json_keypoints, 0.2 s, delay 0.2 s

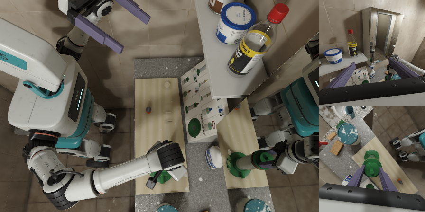R 539 -259 278, 0 0 -100, -74 67 0, 53. L 421 28 669, 85 -43 -32, -38 -90 19, 128. Base. Camera 497 -325 1048, 1 38 -93, 100 6 3
{"right": {"points": [539.6, -258.6, 398.4, 566.3, -283.2, 278.4, 512.2, -234.1, 278.5]}, "left": {"points": [319.0, 79.2, 707.5, 392.2, -38.8, 683.0, 449.0, 95.1, 655.2]}, "base": [0.0, 0.0, 0.000]}

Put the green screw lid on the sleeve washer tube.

{"right": {"points": [540.2, -259.6, 396.6, 573.6, -289.4, 276.8, 508.3, -230.3, 276.4]}, "left": {"points": [319.9, 78.8, 707.1, 393.0, -39.1, 682.6, 449.8, 94.7, 654.8]}, "base": [-0.2, 0.0, 0.000]}
